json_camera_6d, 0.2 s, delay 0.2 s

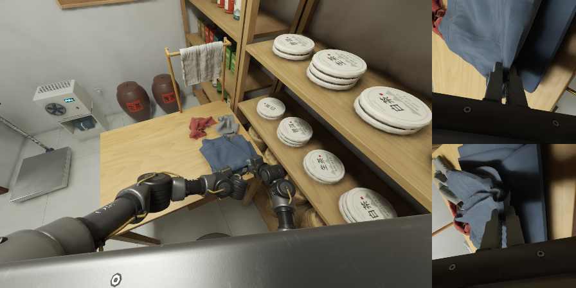R 181 101 864, -27 -12 96, 26 94 19, 8. L 31 151 829, -26 -11 96, 27 94 18, 6. Base. Head -6 54. Camera 1628, 0 -58 -81
{"right": {"position": [0.181, 0.101, 0.864], "rotation": [0.927, -0.305, 0.220, 0.265, 0.945, 0.193], "gripper": 0.008}, "left": {"position": [0.031, 0.151, 0.829], "rotation": [0.927, -0.307, 0.215, 0.270, 0.945, 0.185], "gripper": 0.006}, "base": [0.000, 0.000, 0.000], "head": [-0.098, 0.949]}

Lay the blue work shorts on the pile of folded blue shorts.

{"right": {"position": [0.184, 0.112, 0.865], "rotation": [0.928, -0.302, 0.220, 0.262, 0.946, 0.192], "gripper": 0.004}, "left": {"position": [0.035, 0.161, 0.830], "rotation": [0.927, -0.307, 0.214, 0.269, 0.945, 0.188], "gripper": 0.005}, "base": [0.000, 0.000, 0.000], "head": [-0.098, 0.948]}
